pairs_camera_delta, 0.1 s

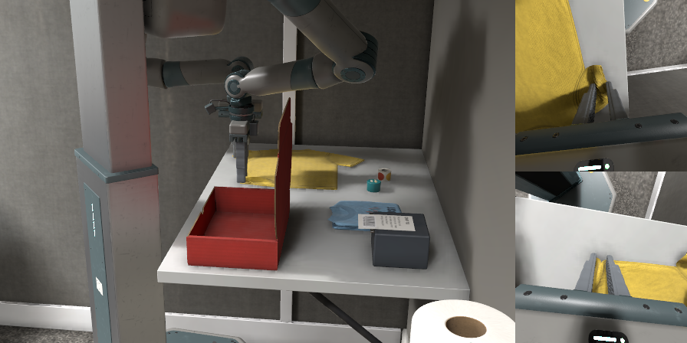R -43 14 1837, 0 95 33, 12 -32 94, 21. L -51 -55 2033, 0 94 33, -99 -4 11, 21. Base. Camera 634, 0 -94 -33

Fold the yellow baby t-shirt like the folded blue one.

R: position x=+1 y=+1 z=+5 rotation rx=+0.0 ry=+0.0 rz=+0.1 grip=-6 | L: position x=+4 y=+2 z=+0 rotation rx=-0.1 ry=+0.2 rz=-0.5 grip=-7 | base forward=+0 left=+0 turn_left=+0.0
